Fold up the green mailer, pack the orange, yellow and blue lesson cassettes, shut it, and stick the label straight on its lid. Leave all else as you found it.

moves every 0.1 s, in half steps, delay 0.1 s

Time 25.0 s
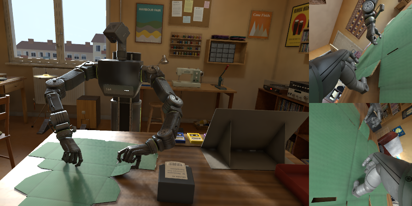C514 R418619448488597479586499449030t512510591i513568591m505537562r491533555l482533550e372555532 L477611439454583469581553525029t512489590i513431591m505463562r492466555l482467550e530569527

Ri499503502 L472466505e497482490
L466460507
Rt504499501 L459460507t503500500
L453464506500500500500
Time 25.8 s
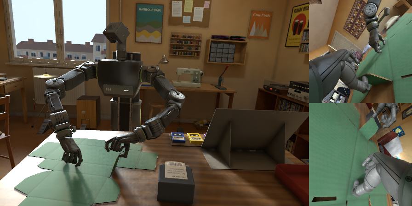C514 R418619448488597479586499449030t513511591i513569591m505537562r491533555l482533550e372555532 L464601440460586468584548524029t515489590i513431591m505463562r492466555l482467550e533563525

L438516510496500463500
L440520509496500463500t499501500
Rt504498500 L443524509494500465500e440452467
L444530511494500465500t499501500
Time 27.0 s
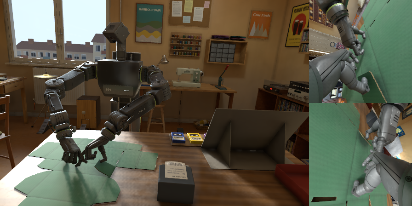C514 R418619448488597479586499449030t513510591i513569591m505537562r491533555l482533550e372556532 L445611442505593462597504523031t513490591i513431591m505463562r492466555l482467550e515546515

L571448493503500518500
L577462494502500520500
L579474493502500520500t500501500e547522518
Ri499504502 L579478493503500518500t500501500
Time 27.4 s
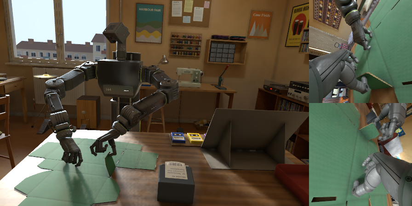C514 R418619448488597479586499449030t513510591i513569591m505537562r491533555l482533550e372556532 L455603441496593463597513523029t513489590i513431591m505463562r492466555l482467550e524546517

L569466493502500513500
L555452495
L535458497
hold
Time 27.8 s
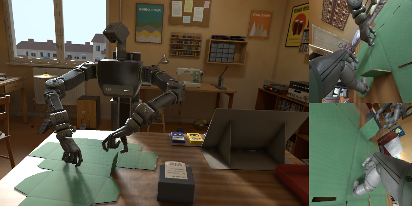C514 R418619448488597479586499449030t513510591i513569591m505537562r491533555l482533550e372555532 L467596440490593464595520523030t513490591i513431591m505463562r492466555l482467550e534546521

hold
Rt504497500
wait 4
L501502502
hold
hold
R503486515 L513500532503504500500
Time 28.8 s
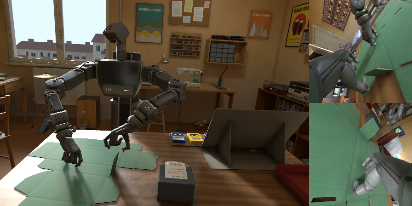C514 R418619448488597479586499449030t513510591i513568591m505537562r491533555l482533550e372555532 L467595440490593465595519523030t513490591i513431591m505463562r492466555l482467550e534546521

R505462528503500500500 L525498566508506501500
R509458565508500497500 L539494600511510502500e569482539
R514464603510500493500t498501500i500498499 L547488621514514502500
R517484630514498492500t497502500e424480535 L551486633517516503500
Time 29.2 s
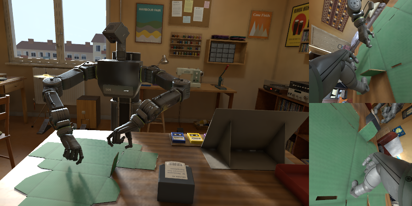C514 R419615451488597480586500449034t516508591i512572593m505537562r491533555l482533550e367552533 L470595447488594468596519521030t513490591i513431591m505463562r492466555l482467550e542544525

R517492640516498491500t497502500i501497499e426484541 L550488636517516503500
R518498639519498492500e436492541 L549492634518516502500
R518500639519498492500i500499499e440498543 L550498632518516502500
R519500636519498492500e447500540 L549514627517516503500
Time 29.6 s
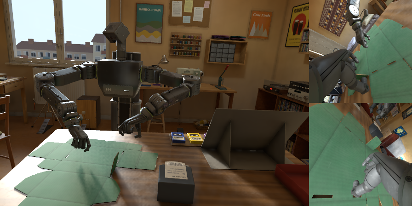C514 R421613472493599487586499449031t513510591i513569592m505537562r491533555l482533550e354548539 L478593469485596476597519515030t513490591i513431591m505463562r492466555l482467550e557541537

R516500633517498490500e455500537 L544540616517516503500
R515500617516500491500e461504535 L533576584
R513504597513500493500 L519602550508508501500
R510524562 L509608523
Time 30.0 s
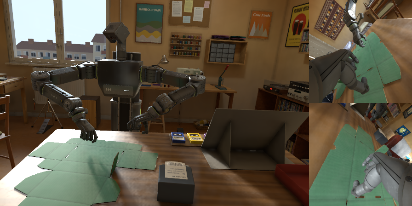C514 R424613496499600496586499449030t513510591i513569591m505537562r491533555l482533550e344548547 L485600490482597486598519508030t513490591i513431591m505463562r492466555l482467550e566544549

R506542533 L504594509503502500500
R505550514503498500500 L505562504
R505544507
R503528505 L502510503
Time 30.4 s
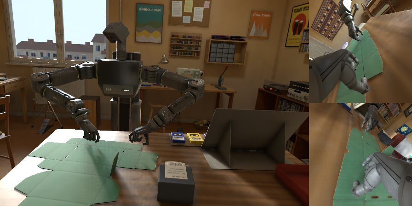C514 R425619502500600499586500450030t513510591i513569591m505537562r491533555l482533550e344552548 L486614491482598488598519507030t513490591i513431591m505463562r492466555l482467550e564549548

Rt499500500
hold
hold
hold
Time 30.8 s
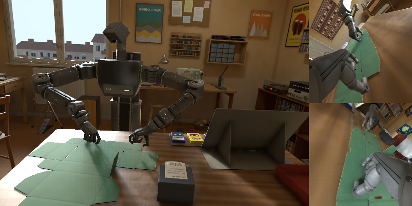C514 R425619502499600499586500450030t512511591i513569591m505537562r491533555l482533550e345552548 L486615492482598488598519507030t513490591i513431591m505463562r492466555l482467550e564549547

Rt501499500i500500501
hold
hold
L503500498
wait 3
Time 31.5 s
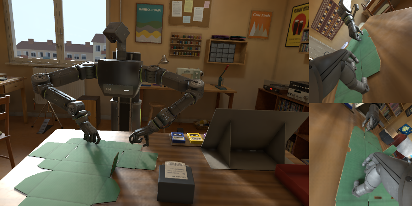C514 R425619502499600499587500450030t512510591i513568591m505537562r491533555l482533550e345552548 L486615491482598488598519507030t513490591i513431591m505463562r492466555l482467550e564549547

L501516502
L498526501501500502500
Rt501499500 L494530502
L490522503
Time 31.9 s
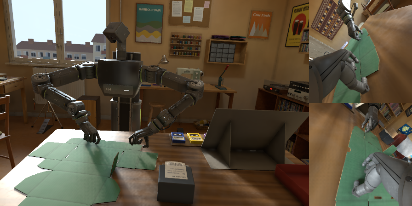C514 R425619502499600499587500450030t512510591i513568591m505537562r491533555l482533550e345552548 L486617491481598488598519507030t513490591i513431591m505463562r492466555l482467550e564550547

L488512504
Ri499501501 L488506504
L490504503
Rt502499501 L494502502500500503500
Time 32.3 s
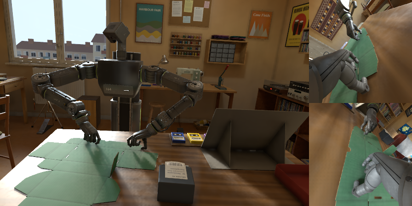C514 R425619502499600499587500450030t512510591i513568591m505537562r491533555l482533550e345552548 L483619492481598488598519507031t512490591i513431591m505463562r492466555l482467550e562551546

Ri499501502 L496500501502502513500
L498496501504502527500
L501492502505500538500t501498500
L503490500506500543500
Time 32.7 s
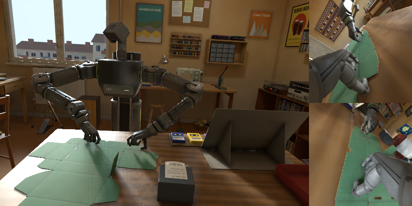C514 R425619502500600499587500450030t513510591i513568592m505537562r491533555l482533550e344552548 L483618492471595490595530507032t512492591i513431591m505463562r492466555l482467550e563554548

Rt501499500i499502501 L503490500505498541500
L502490499503500539500t502496499
L500488500503500535500t501496499
Rt502500500i499503501 L500486500502500530500t501495498e490538507
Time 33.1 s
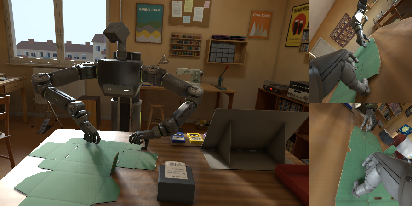C514 R425619502500600499587500450030t512509591i513568591m505537562r491533555l482533550e344552548 L483616492453588492588548508033t512492592i513431591m505463562r492466555l482467550e564559551

L497484502503500525500e490534507
L494484502501500519500t501495498e491528504
L491482501502500513500t501495498e492516499
Ri499504501 L487480502e493512497
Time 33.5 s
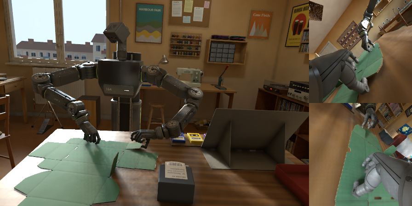C514 R425619502499600499587500450030t512510591i513568591m505537562r491533555l482533550e344552548 L484613492442581493581558508031t512490591i513431591m505463562r492466555l482467550e563563553

L481476504e493512497
L476474505e493512497
R502516503502500499500 L469468505t502498499e492512496
Rt503500500 L462464505e490508490
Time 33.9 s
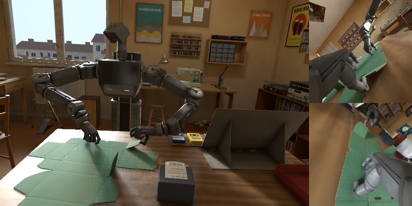C514 R425619502499600499587500450030t512510591i513568591m505537562r491533555l482533550e344552548 L482607492441581494580559509027t512487590i513431591m505463562r492466555l482467550e564563555

Ri499504501 L456464507t502500500e490504485
Rt503500500 L451468508500500500500t502502500e488500479
R502516503 L444480508499500491500t502503501
L440492509498500480500t502504501
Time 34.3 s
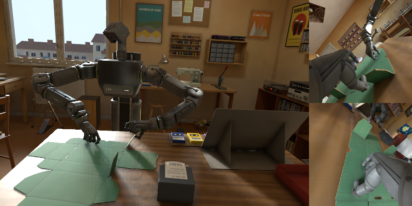C514 R425619502500600500587500450030t512510591i513569591m505537562r491533555l482533550e344552548 L475601493442581494581558508026t513486589i513431591m505463562r492466555l482467550e564563553

L435504509496500471500t502505501
L435516509497500468500t501507501
L437524508496500466500t501509501
L439522507496500466500t500506501
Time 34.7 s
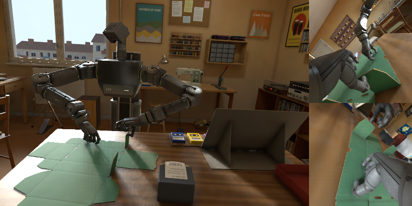C514 R425619502500600500587500450030t513511591i513569591m505537562r491533555l482533550e344552548 L464602494458591492590542507031t514490591i513431591m505463562r492466555l482467550e559558545

L443522509494500465500
Ri499502501 L444530508494500465500t500502500e442466429
L446542507493500463500e431472427
L449552507494498460500t500499499e424484431
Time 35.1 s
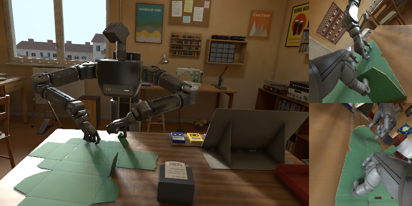C514 R425619502500600499587500450030t513510591i513569591m505537562r491533555l482533550e344552548 L455606495475596490596526506034t514494591i513431591m505463562r492466555l482467550e554555537

L459552505494498467500t499498499e429500445
Rt503499501i499502502 L473542504497498478500t499497499e443508462
L496512501e474498481
L517480500t500498499
